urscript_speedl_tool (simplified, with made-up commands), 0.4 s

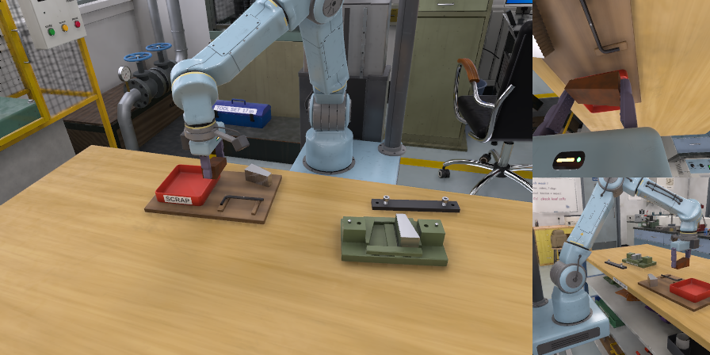R -155 441 735, 0 100 -1, -24 -1 -97, 69. Camera 549, -4 53 84, 100 7 0

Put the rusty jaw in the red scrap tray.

speedl(in_tool([-0.171, -0.041, 0.050, 0.00, 0.00, 0.04]), a=5)
rq_move(43)
